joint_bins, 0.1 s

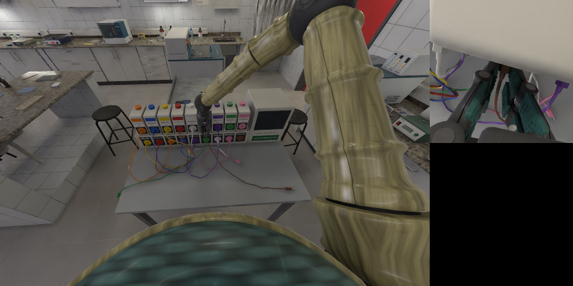R joints 124 6 33 98 -63 -37 67, 778 8 174, 19 0 -98, 0 -100 0, 16. Torso joints 730. Camera 126 -6 778, 67 -4 -74, -7 -100 0

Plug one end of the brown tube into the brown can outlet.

128 128 128 127 129 128 127 1 128
